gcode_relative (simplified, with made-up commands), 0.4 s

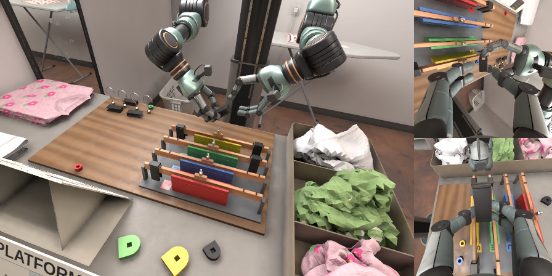R 581 -13 1031, -1 70 -71, 100 1 0, 18, tips 0 -18 144, 12 17 146, -12 17 146. L 581 49 1083, 0 -71 -71, 0 -71 71, 32, tips 0 25 146, 12 -24 147, -12 -24 147. Base. Camera 1122 106 1397, -74 -19 -64, -30 95 6

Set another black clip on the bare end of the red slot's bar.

T1 G91 G1 X1.2 Y0.8 Z0.0 A0.3 B0.0 C-0.5 S2.8
T2 G91 G1 X0.9 Y0.6 Z-0.5 A0.0 B0.0 C0.0 S31.7
M100 (base) 50.3 -20.5 -8.0
